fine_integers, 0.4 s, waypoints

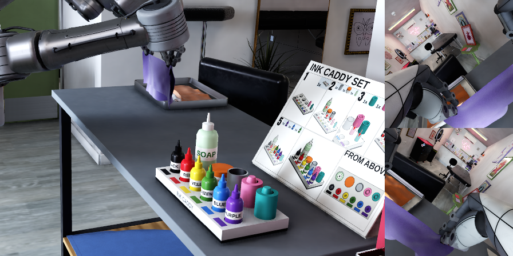R 605 -179 195, 18 -3 -98, 97 -15 19, 0, tips 17 41 135, 26 51 135, 8 52 135, -12 47 60. L 642 5 193, 18 -5 -98, -95 26 -18, 0, tips 17 -42 135, 27 -54 135, 4 -51 135, -12 -46 60. Base. Camera -344 -1547 525, 58 76 -31, 81 -59 6
60469,-17900,19467,22752,19464,1823,0,1693,4140,13523,2612,5101,13462,811,5218,13484,-1157,4707,6016,64172,525,19259,-18373,23967,-2199,0,1705,-4192,13485,2653,-5352,13539,390,-5107,13517,-1158,-4625,6034,0,0,0

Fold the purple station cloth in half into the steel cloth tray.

63900,-13608,19581,22597,19355,2003,3,1993,6535,12616,2234,4168,13060,584,4310,12975,-1161,4714,6018,67665,4881,19431,-18304,23883,-2455,0,1972,-6409,12620,2229,-4287,13065,528,-4201,12995,-1161,-4629,6029,5,-1,1
